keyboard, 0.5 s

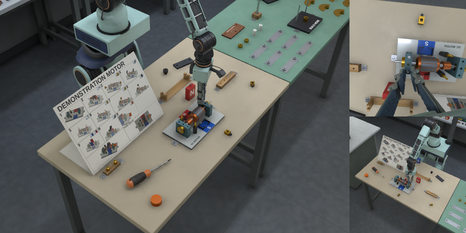R 112 1212 1327, 0 100 0, -30 0 -95, 16. Base. Camera 1301, 0 71 71, 100 0 0

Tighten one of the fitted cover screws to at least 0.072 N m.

> f1 q63
